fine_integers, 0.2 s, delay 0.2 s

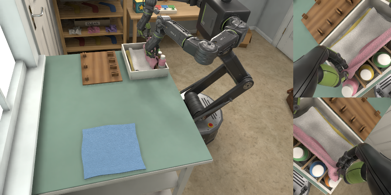R 445 -101 935, -40 0 -92, 90 18 -39, 0, tips 15 43 123, 24 57 126, 5 53 124, -10 43 56, -22 42 51. L 445 102 927, -40 0 -92, -90 16 40, 2, tips 18 -41 123, 25 -58 125, 7 -58 125, -10 -43 56, -22 -42 51. Base. Camera 803 1179 1682, -21 -68 -70, -97 23 7
44513,-10056,93506,-17887,-21539,3708,0,1486,4260,12311,2356,5707,12572,466,5289,12445,-997,4269,5604,-2173,4155,5111,44453,10195,92732,18174,-21285,-3771,157,1768,-4108,12327,2469,-5775,12508,681,-5755,12483,-1019,-4286,5588,-2192,-4155,5096,0,0,0

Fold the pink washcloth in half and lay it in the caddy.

45789,-10025,92757,-17899,-21545,3715,0,1814,6642,11151,2076,4224,11992,489,4220,11861,-1012,4283,5561,-2118,4086,5144,45727,10271,91893,18187,-21287,-3773,0,1835,-6480,11207,2146,-4427,11954,554,-4476,11849,-1063,-4256,5601,-2157,-4154,5103,0,9,0
